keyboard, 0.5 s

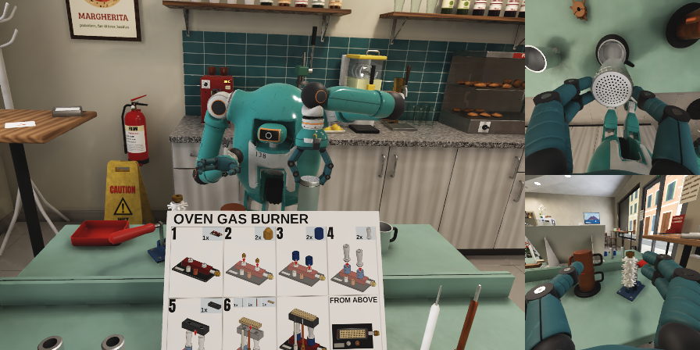R -135 380 1053, -18 -11 -98, -98 -3 18, 84, tips 0 -51 145, 12 50 147, -12 50 146. L 150 355 947, 2 100 -5, -100 3 3, 51, tips 0 35 145, 12 -35 147, -12 -32 146. Base. Camera 570, 1 35 94, 100 -4 0

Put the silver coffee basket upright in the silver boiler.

L> d6 f3 w2 q2 x15
